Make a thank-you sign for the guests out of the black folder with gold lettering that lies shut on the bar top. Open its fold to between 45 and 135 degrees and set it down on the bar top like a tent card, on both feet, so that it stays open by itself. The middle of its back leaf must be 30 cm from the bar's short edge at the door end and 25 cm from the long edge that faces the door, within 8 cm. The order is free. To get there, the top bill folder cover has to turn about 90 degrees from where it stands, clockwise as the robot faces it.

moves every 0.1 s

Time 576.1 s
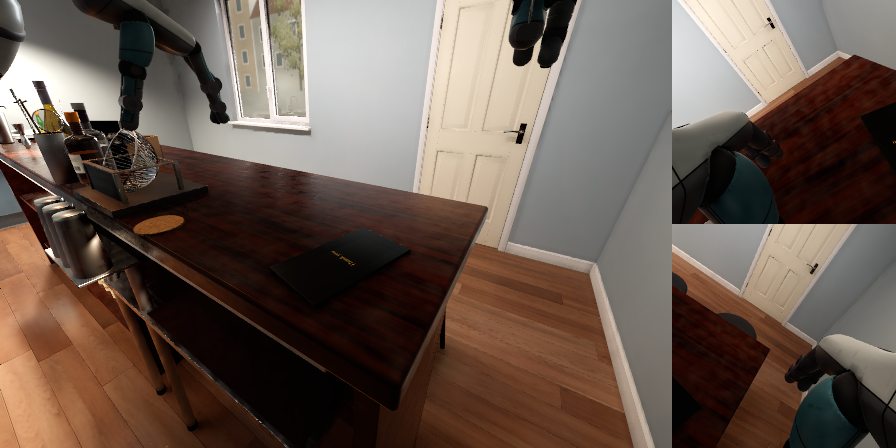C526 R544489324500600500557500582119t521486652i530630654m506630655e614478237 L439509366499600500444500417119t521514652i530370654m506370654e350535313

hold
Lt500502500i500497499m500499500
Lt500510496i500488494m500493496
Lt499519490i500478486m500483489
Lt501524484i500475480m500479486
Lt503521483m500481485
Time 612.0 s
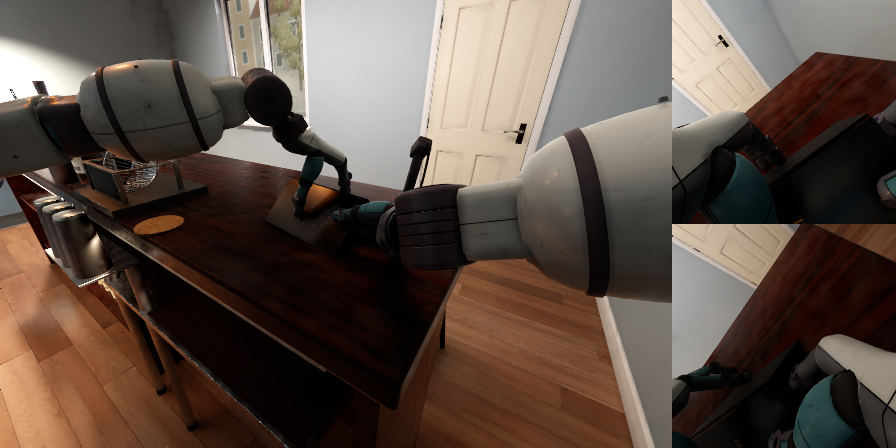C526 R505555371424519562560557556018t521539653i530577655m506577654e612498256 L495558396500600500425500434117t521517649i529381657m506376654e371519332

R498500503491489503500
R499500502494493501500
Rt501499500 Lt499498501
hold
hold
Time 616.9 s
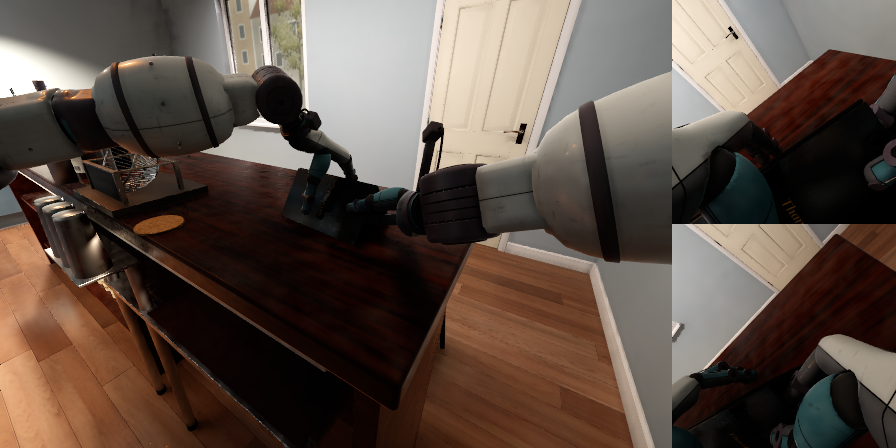C526 R511552378422525558562546564000t521545652i528564653m506563652e610489253 L499557400500600500430500428119t522517650i530368652m506366653e375517334

L501500501
R500500500t502520493m500495497
hold
hold
R501500501501500499500 L501500501500499500500t500496502i500502502m500503502
R503499503502500498500 L502500502500498500500t500493503i500505503m500506502
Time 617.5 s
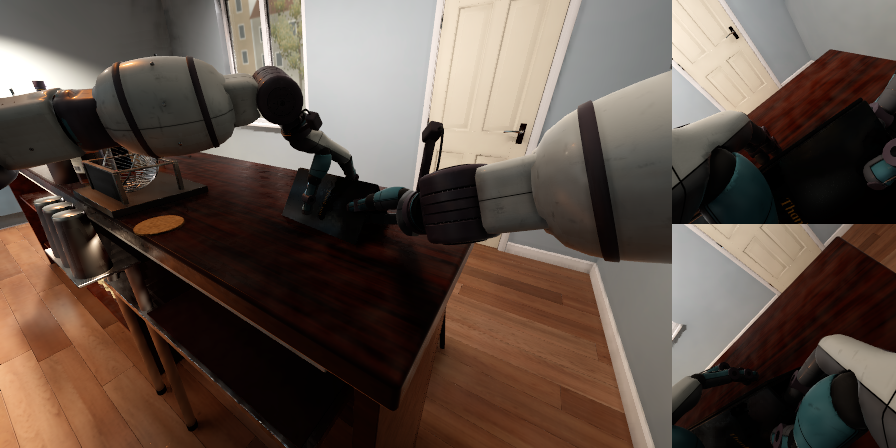C526 R512552378422525558562545564000t521545652i528564653m505563652e610489253 L499558400500600500431500428119t521516651i530367652m506367653e375517334

R504499504504500497500 L502500502500497500500t500490503i500509503m500509502
R504498504504500497500 L502500502500497500500t500489502i500511502m500511501
R503499504504500497500 L502500502500497500500t500490500i500510500m500511499
R502498503503500497500 L502500502t500491499i501504498m500511499
R501500502502500498500 L501500501500499500500t500497500m500504500
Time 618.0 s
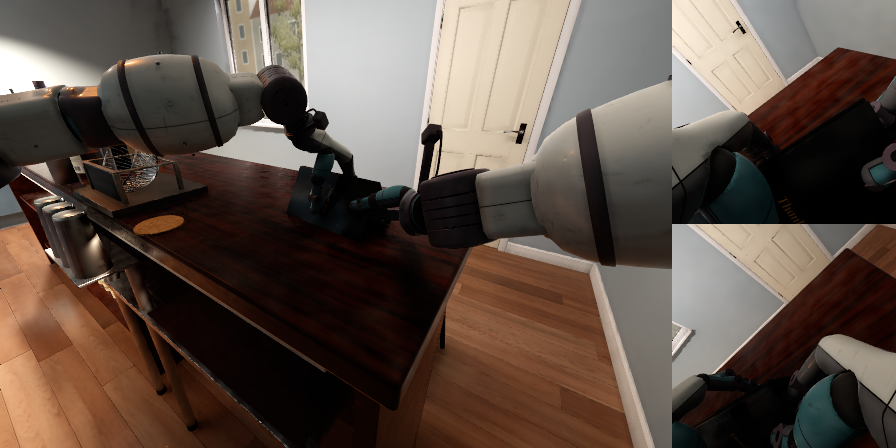C526 R513552380424525559564538567000t521545652i528564653m505563652e610491254 L500558401500600500434500425096t522500653i530384656m506383654e377515335

Lt500497500i500499499m500503500
Li500502500
Lt500495500
Lt499500500i500501500
Li500501500
Lt500501500
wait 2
Rt501510497i501493497m501497499
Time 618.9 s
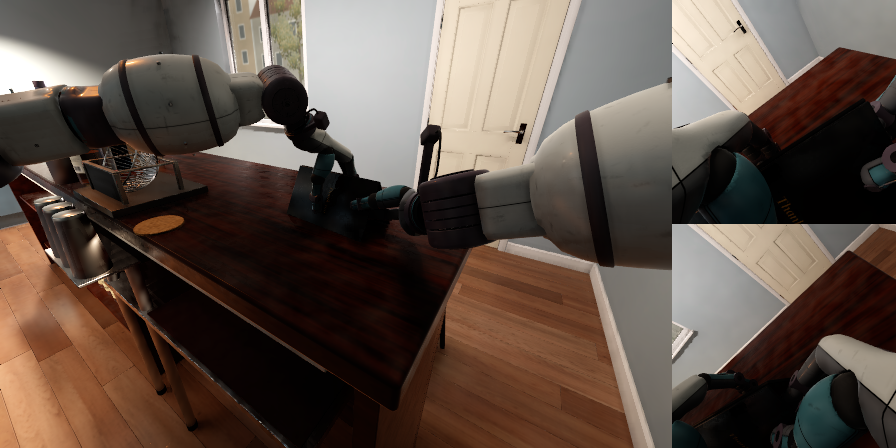C526 R513552380424525560565537567000t521545652i528564653m505563652e610491254 L500558401500600500434500425090t521497653i530386655m506386654e377515335

Rt500501500i500499500m500499500
Rt500499500i500501500m500501500
hold
Rt500500499i500501499m500501499
Rt500499500i500501500m500501500
Rt500496500i499505500m500506500
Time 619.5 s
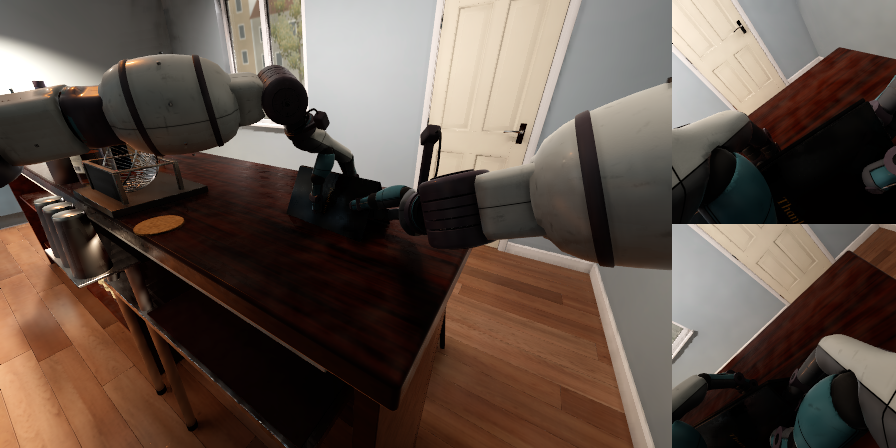C526 R513552380424525560565537567003t520542652i529566653m505565652e610491254 L500558401500600500434500425090t521497653i530386655m506386654e377515335

Rt501495500i500510500m500510501
Rt501497501i501509501m500509502
hold
Rt500501501m500502501
R500500499t500502500
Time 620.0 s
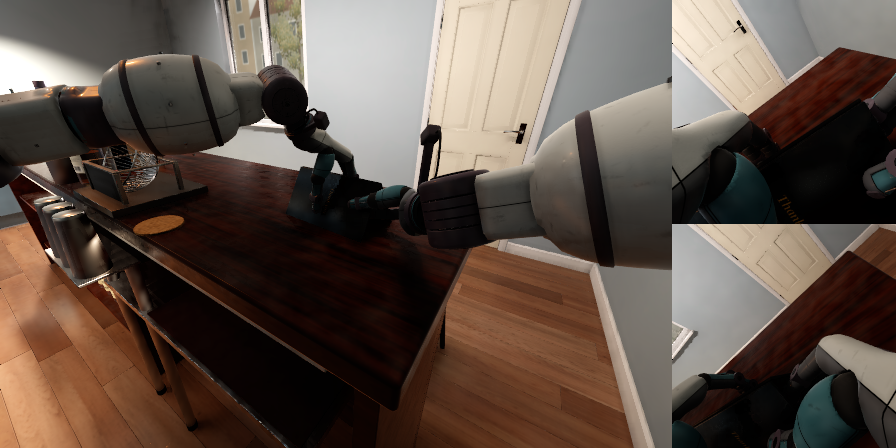C526 R513552380424525560565537567017t521538653i529576654m505575654e610491254 L500558401500600500434500425090t521497653i530386655m506386654e377515335

hold
R499500499m500501500
R499500499
R498500499
R499499499
